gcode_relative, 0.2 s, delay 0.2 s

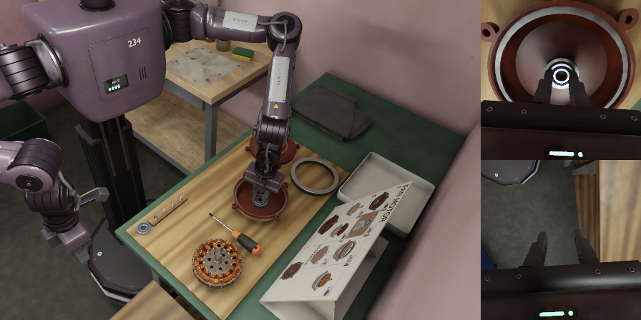R 358 -310 173, 0 0 -100, 100 0 0, 39. L 472 208 43, 0 0 -100, 94 34 0, 23. Base. Camera 865 -372 924, -45 53 -72, 70 71 8

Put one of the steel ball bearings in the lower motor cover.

T1 G91 G1 X0.9 Y0.2 Z-0.3
T2 G91 G1 X4.5 Y12.2 Z30.3 A-0.1 B0.2 C2.2 S30.1
M100 (base) 0.1 0.1 0.0
